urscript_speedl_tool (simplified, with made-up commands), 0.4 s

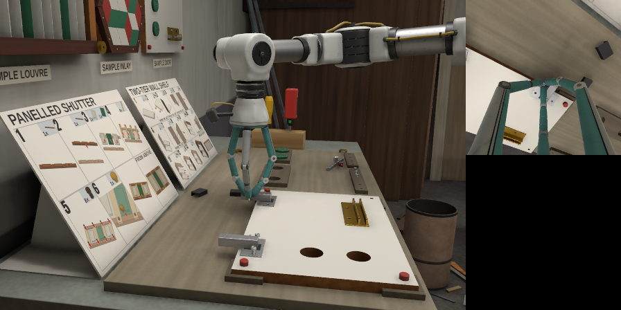R 36 296 905, 0 100 0, 19 0 98, 5, tips 0 -9 199, 8 5 199, -8 5 199. Base. Camera 360, 0 23 97, 100 -1 0

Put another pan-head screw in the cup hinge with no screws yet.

speedl(in_tool([-0.081, 0.004, -0.006, 0.00, 0.00, 0.00]), a=5)
rq_move(255)
set_thumb([0.000, 0.000, 0.000])
set_index([0.000, 0.000, 0.000])
set_middle([0.000, 0.000, 0.000])
set_base([0.000, 0.000, 0.000])
